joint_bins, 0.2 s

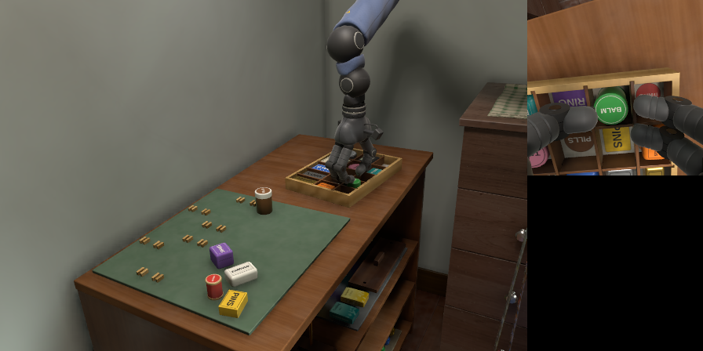R joints 91 49 -121 123 -64 -17 99, 557 -276 55, 1 -2 -100, 48 88 -1, 32, tips 0 -28 159, 15 26 161, -15 26 161. Torso joints 788. Camera 322 902 597, 36 -84 -40, -93 -36 -7

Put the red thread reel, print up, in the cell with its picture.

133 119 135 130 120 136 141 53 128 128 128 128 128 128 128 128 128 128
